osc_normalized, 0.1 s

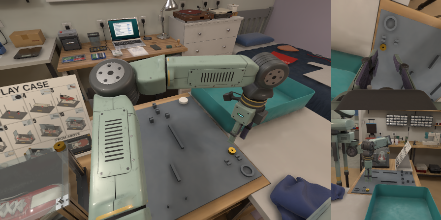R 416 -422 110, -1 0 -100, -16 99 1, 40. Base. Head -29 41. Camera 229 -41 534, 66 -36 -66, -48 -88 0

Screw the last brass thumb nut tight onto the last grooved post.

[-0.003, -0.013, -0.049, 0.007, -0.006, 0.028, 0.33, 0.000, 0.000, 0.000, 0.000, 0.000]
